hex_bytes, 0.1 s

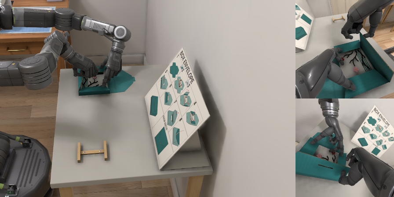R -237 966 1282, 4 100 2, 100 -4 -7, 21, tips 16 22 106, 17 72 108, 6 44 74, -10 40 66, -22 39 60. L -176 1017 1370, -51 86 2, -18 -14 97, 96, tips 16 13 123, 24 -129 111, 4 -72 125, -10 -40 66, -21 -39 60. Base. Camera 1042, 3 64 76, 100 -4 0

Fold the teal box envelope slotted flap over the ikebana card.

7EA84985C7AB856843C78800800800800800800800800800800800800800800800800800800800800800006800800800800800800800800800800800800800800800800800800
